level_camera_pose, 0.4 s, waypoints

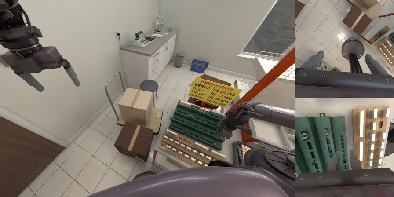R 459 647 259, 0 100 0, -45 0 -89, 26. L -322 232 275, 0 100 0, 97 0 24, 110. Base. Head -14 48. Camera 828, 0 74 67, 100 0 0
R615662315500600500455500411026 L419558319500600500597500524110 B500500500 E500500

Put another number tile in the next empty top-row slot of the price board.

R613679285500600500455500411026 L420558319500600500597500524110
